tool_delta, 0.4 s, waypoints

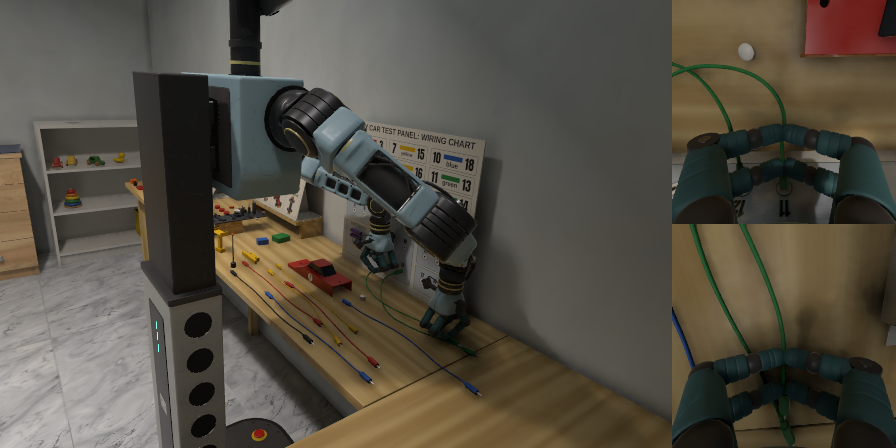R 292 598 954, -1 100 3, 87 0 50, 0, tips 19 -7 109, 19 7 109, -19 9 109, -19 -9 109. L 151 546 1204, 3 100 2, -57 0 82, 0, tips 19 5 109, 19 -6 109, -19 -7 107, -19 6 108. Base. Camera 593, 2 31 95, 100 -5 0

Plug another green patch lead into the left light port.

R500500500500500500500t500502499i500496497m500497498r500503498 L488501501500500500501t500485484i500522475m500520478r500481478 B500500500
